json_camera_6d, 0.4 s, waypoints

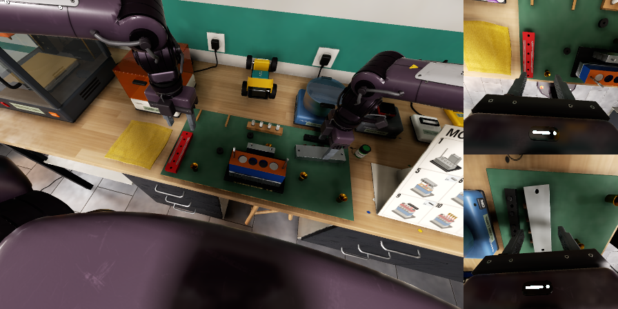R 314 -27 630, 0 51 86, -11 85 -51, 70. L -144 -89 533, 0 51 86, 97 21 -12, 57. Base. Camera 1358, 0 -51 -86
{"right": {"position": [0.314, -0.027, 0.630], "rotation": [0.994, 0.096, -0.058, -0.112, 0.854, -0.509], "gripper": 0.070}, "left": {"position": [-0.144, -0.089, 0.533], "rotation": [0.245, -0.835, 0.493, 0.970, 0.211, -0.124], "gripper": 0.057}, "base": [0.000, 0.000, 0.000]}

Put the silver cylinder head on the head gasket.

{"right": {"position": [0.315, -0.012, 0.659], "rotation": [0.994, 0.096, -0.057, -0.112, 0.854, -0.508], "gripper": 0.070}, "left": {"position": [-0.144, -0.088, 0.533], "rotation": [0.246, -0.834, 0.494, 0.969, 0.211, -0.127], "gripper": 0.057}, "base": [0.000, 0.000, 0.000]}
